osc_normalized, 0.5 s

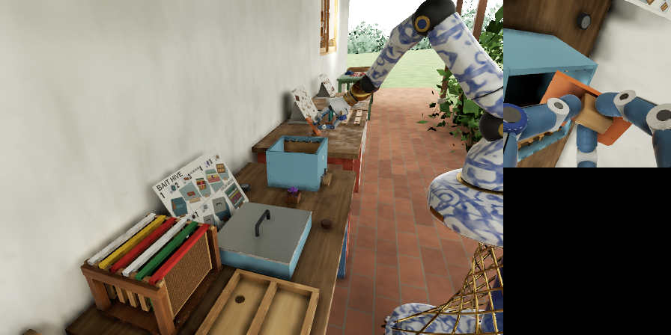R 431 -470 342, 69 -35 -64, 51 -40 76, 16, tips 0 -14 146, 15 8 146, -15 8 146. Base. Camera 736 698 649, 0 -92 -38, -100 4 -8

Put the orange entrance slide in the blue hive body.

[-0.427, -0.461, -0.001, 0.309, -0.377, -0.308, 0.99, 0.000, 0.000, 0.000, 0.000, 0.000, 0.000, 0.000, 0.000, 0.000, 0.000, 0.000, 0.000]
